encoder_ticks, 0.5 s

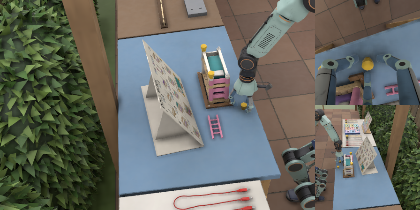R joints 18 24 119 7 27 -66, 374 -134 26, 1 0 -100, 75 66 0, 46, tips 0 -31 146, 27 16 147, -27 16 146. Torso joints 196. Base. Camera 720 926 1164, 1 -70 -71, -99 8 -10
2256,2323,3403,2132,2352,1296,46,0,-31,146,27,16,147,-27,16,146,196,0,0,2048

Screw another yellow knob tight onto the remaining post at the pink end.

2256,2322,3403,2132,2352,1296,29,0,-23,146,17,10,147,-20,12,146,196,0,0,2048
